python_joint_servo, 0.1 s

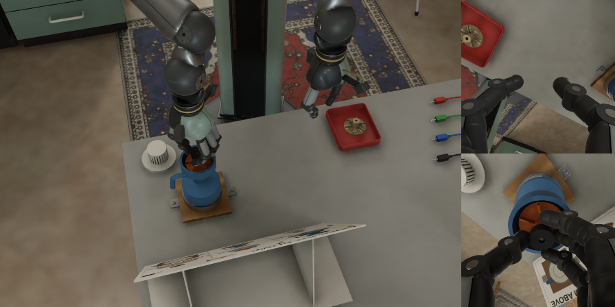R joints 116 5 -119 73 -72 32 83, 611 -42 190, 1 0 -100, 29 96 0, 21, tips 0 -16 144, 23 11 145, 0 23 147, -23 9 146. L joints 132 40 -122 114 -75 27 -63, 490 223 232, 1 0 -100, 76 -66 1, 31, tips 0 25 145, 23 -102 129, 0 -23 146, -23 -100 132. Torso joints 647. Base. Camera 1291 156 1135, -58 -10 -81, -13 99 -3
right.servo_j([2.030, 0.085, -2.085, 1.269, -1.256, 0.558, 1.454])
right.gripper.move(0.021)
right.move_thumb(0.000, -0.016, 0.144)
right.move_index(0.023, 0.011, 0.145)
right.move_middle(0.000, 0.023, 0.147)
right.move_ring(-0.023, 0.009, 0.146)
left.servo_j([2.312, 0.702, -2.131, 1.982, -1.303, 0.472, -1.097])
left.gripper.move(0.031)
left.move_thumb(0.000, 0.025, 0.145)
left.move_index(0.023, -0.102, 0.129)
left.move_middle(0.000, -0.023, 0.146)
left.move_ring(-0.023, -0.100, 0.132)
torso.move(0.647)
base.move(0.000, 0.000, 0.000)

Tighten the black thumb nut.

right.servo_j([2.027, 0.080, -2.082, 1.270, -1.255, 0.559, 1.933])
right.gripper.move(0.007)
right.move_thumb(0.000, -0.009, 0.141)
right.move_middle(0.000, 0.015, 0.145)
right.move_ring(-0.023, 0.010, 0.146)
left.servo_j([2.311, 0.702, -2.132, 1.982, -1.302, 0.471, -1.097])
left.move_thumb(0.000, 0.026, 0.145)
left.move_index(0.023, -0.103, 0.129)
left.move_ring(-0.023, -0.104, 0.128)
